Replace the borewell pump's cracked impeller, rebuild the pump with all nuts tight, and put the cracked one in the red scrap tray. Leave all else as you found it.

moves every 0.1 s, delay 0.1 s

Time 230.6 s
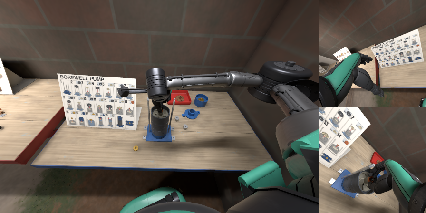C547 R501592334516599498502501600014t514532624i524560624m507561626r490543556l478542551e579543313 L407530299500600500534500406096t515512623i521394624m504394625r487393622l472396602e374536224 E480540

Rt500505499i500499500m500496499
R499500500500499500500t501500500i500499500m500499500
R499500500500500500500t500499500i500501500m500501500
R500499500500502500500t500499500i500502500m500502500
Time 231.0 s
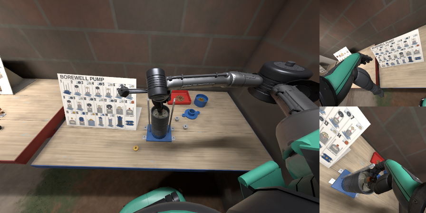C547 R501592334516599498501501600015t514531624i524560625m507562626r490543556l478542551e579543313 L407530299500600500534500406096t515512623i521394624m504394625r487393622l472396602e374536224 E480540

R500499500500501500500t500498500i500503500m500502500
R500498500500498500500t500497500i500503500m500503500
R500492500t500492500i500509500m500509499r500498503l500499503
R500484500i500509500m500509499r500499503e501490501
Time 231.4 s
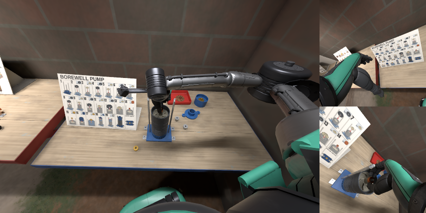C547 R501592334516599498501502600020t514528624i524563625m507564626r490543556l478542551e579543314 L407530298500600500534500406096t515512623i521394624m504394625r487393622l472396602e374536224 E480540

R501474500t501495500r500498506l501498506
R501466500i500503501r500499504l501499503
R500459500l500500503e498481500
R497460497r500500502l500500502e496471500
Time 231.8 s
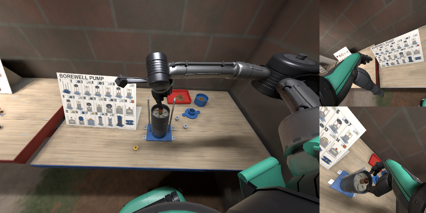C547 R501581333516599499500501600036t515521624i524572625m507573625r490541562l478540556e580537313 L407529298500600500534500406096t515512623i521394624m504394625r487393622l472396602e374535225 E480540

R483466485500498500500r500500502e484463503
R468477473501495501500r500500502e470459505
R456498464501494501500r500500502l501500501e458464506 Le500500500
R453518461501494501500e450471505
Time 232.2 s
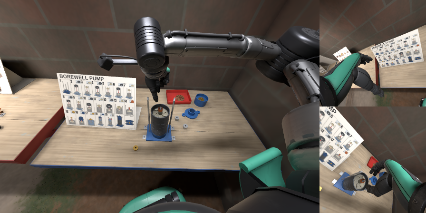C547 R492567326515599500496500600037t515521624i524572626m507573625r490541564l478540558e568520315 L407529298500600500534500406096t515512623i521394624m504394625r487393622l472396602e374535225 E480540

R459538465500494502500e452491506
R468551473500494503500r500499501l500499501e459511506
R478562480500494503500e469524508
R485567486501494503500e475530507
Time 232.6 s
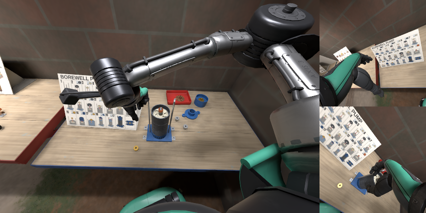C547 R477581314513599502489499599037t515521624i524572626m507573625r490541566l479539559e553519317 L407529298500600500534500406096t515512623i521394624m504394625r487393622l472396602e374536225 E480540

R489568491501494503500
R493570493500494503500
R496565495500494503500
R499556498501495503500
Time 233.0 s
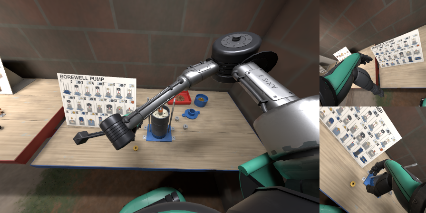C547 R472613310510599504479498598037t515521624i524572626m507573625r490540566l479539560e543536320 L407529298500600500534500406096t515512623i521394624m504394625r487393622l472396602e374536225 E480540

R500538499
R501520500500499501500
R500509500
R500506500
